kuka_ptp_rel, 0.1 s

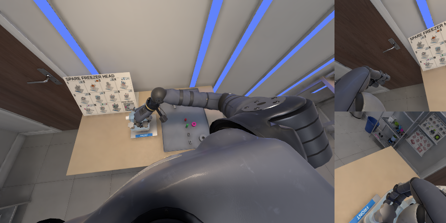R joints 28 35 -56 114 58 -64 -26, 376 -34 194, 0 0 -100, 12 99 0, 23, tips 12 27 124, 25 65 125, 6 64 124, -10 43 56, -22 42 51. L joints 15 70 29 118 76 -103 18, 415 448 536, 0 0 -100, -100 0 0, 96, tips 15 12 123, 21 -106 124, 4 -106 125, -13 -107 122, -28 -104 102. Torso joints 899. Base. Head -29 62. Camera 107 -32 791, 41 -22 -89, -48 -88 0

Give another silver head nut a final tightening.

R: PTP_REL {A1 -2.82, A2 -0.42, A3 1.18, A4 2.32, A5 -7.51, A6 -0.37, A7 9.07}
R: GRIP(8.0)
L: PTP_REL {A1 -0.02, A2 -0.03, A3 0.05, A4 -0.01, A5 -0.01, A6 -0.02, A7 -0.03}
